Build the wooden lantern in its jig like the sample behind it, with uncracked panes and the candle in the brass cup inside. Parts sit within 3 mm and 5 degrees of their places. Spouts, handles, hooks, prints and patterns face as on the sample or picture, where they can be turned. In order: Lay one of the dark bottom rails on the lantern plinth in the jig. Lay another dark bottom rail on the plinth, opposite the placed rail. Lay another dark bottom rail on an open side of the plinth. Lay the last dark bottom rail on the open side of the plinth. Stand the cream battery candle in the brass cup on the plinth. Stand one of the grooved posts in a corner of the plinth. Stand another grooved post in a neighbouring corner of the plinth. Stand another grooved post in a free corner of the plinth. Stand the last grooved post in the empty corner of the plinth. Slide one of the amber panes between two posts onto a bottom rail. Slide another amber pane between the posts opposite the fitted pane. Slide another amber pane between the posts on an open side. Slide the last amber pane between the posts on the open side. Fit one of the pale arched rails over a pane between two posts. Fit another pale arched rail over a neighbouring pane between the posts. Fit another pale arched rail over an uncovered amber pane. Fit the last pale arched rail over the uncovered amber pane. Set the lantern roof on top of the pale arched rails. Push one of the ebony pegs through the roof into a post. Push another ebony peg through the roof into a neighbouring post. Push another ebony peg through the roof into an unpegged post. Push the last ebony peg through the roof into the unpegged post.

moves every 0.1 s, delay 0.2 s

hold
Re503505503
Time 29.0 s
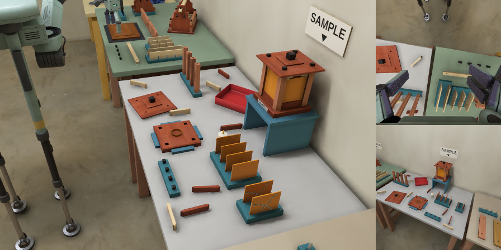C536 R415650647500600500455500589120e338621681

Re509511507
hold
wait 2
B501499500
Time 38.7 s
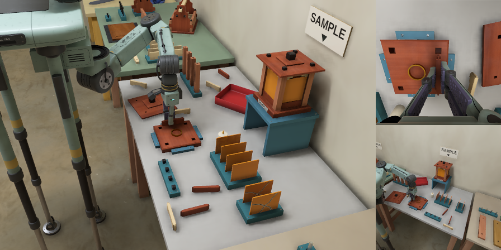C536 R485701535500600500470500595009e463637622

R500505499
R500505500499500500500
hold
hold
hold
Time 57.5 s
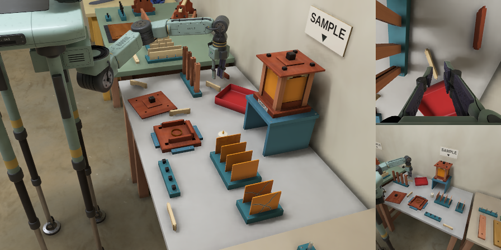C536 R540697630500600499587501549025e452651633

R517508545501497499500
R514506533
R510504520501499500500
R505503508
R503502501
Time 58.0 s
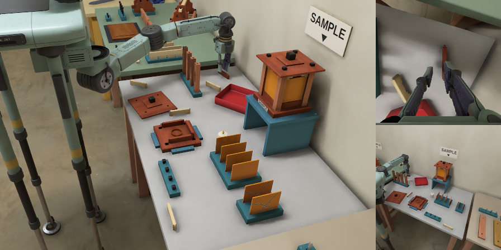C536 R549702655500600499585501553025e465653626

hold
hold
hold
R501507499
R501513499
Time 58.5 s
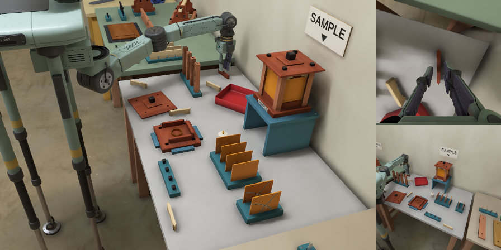C536 R549702656500600499585500553025e465653625

R501515499
R500513500
R500508500
hold
R500500500
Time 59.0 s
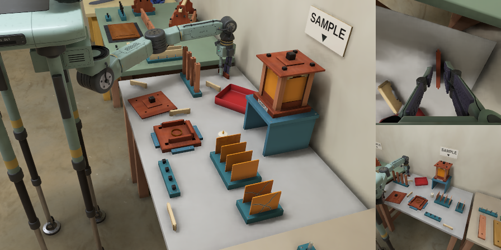C536 R550708656500600500585500553025e465657626

R500500500500500500475
hold
R500500500
hold
hold
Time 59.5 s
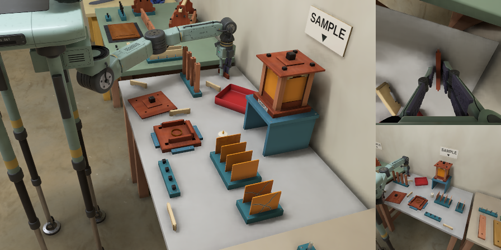C536 R550709655500600500585500553011e465657626

hold
hold
hold
hold
hold
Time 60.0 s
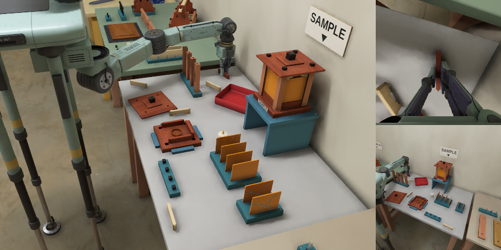C536 R550709656500600500585500553009e465657626

R500492498
R499482494
R497470481e491481503
R495464466500501500500
R492471451500503500500
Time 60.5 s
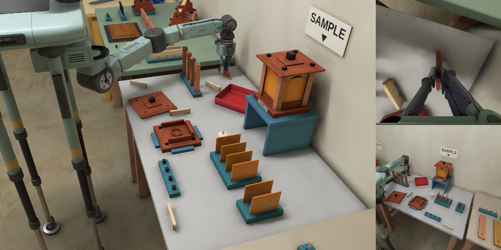C536 R549702652500600500585500553009e463652627

R489483440500503500500
R486494436499503500500e485496509
R485498436499503501500e490496505
R483500437499503501500e492499504
R481501439499503501500e496498502
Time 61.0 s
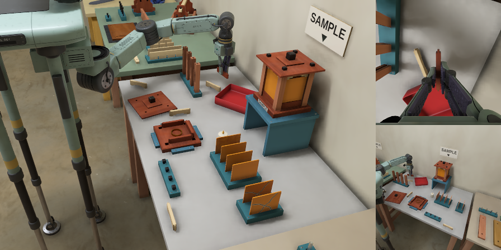C536 R543693621501600501587499549009e455647631

R479501440498503501500e498499501
R477500440498503501500e499498500
R475501441499503500500
R474500443499503500500
R471500442499503501500e507497495
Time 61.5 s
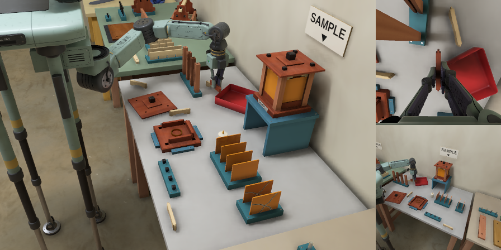C536 R532693589501600501590499544009e453646632

R469500444499503501500e508494494
R468500446499503501500e509493493
R465500446499503500500
R464501448499503501500
R463500449499503501500e516491486
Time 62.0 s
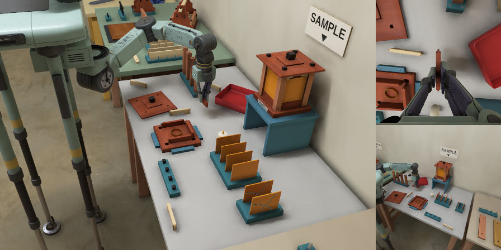C536 R515693559501600501592499539009e458643628

R460500450499503501500
R457500451500503500500
R456500451499503500500e521487477
R457500455499503501500e522487474
R461500462499503501500e520489475
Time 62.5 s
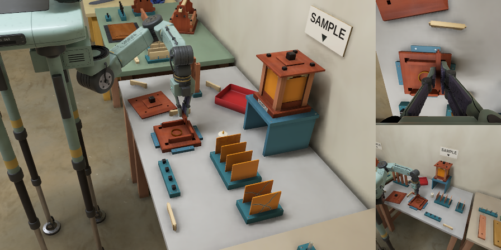C536 R493693532501600501594499534009e468637619

R469502470e516491478
R482510482499501501500e511498486
R492517492
R498518497
R500515499
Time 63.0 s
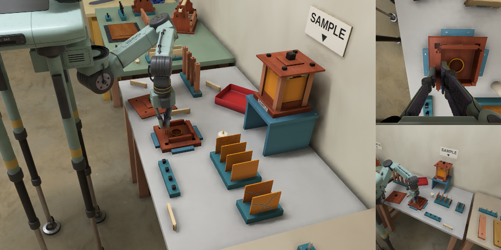C536 R479697519500600500595500531009e476634609

R500509500
hold
hold
hold
R501502500
R501504499500501500500
